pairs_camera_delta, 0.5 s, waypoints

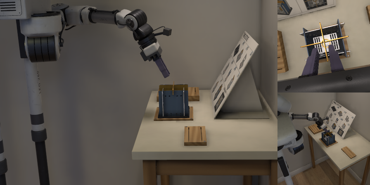R 100 -71 1704, 50 85 16, -11 24 -96, 22. Base. Camera 495, -5 -97 -24

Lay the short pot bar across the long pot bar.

position x=-28 y=-52 z=-9 | base forward=+0 left=+0 turn_left=+0.0
